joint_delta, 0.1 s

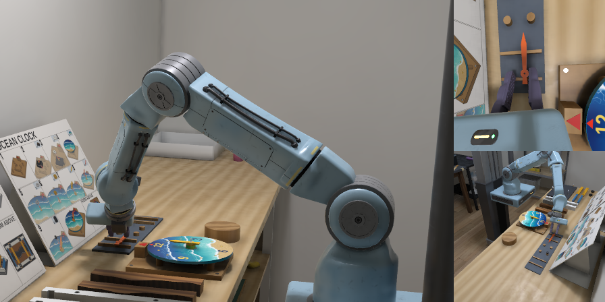R joints 5 56 -28 95 139 -23 113, 585 -342 44, 8 -66 -75, -99 -13 0, 24. Torso joints 507. Base. Camera 118 1311 534, 14 -98 -17, -99 -15 5

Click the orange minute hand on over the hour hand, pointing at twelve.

R503517499489498507504500 B500500500
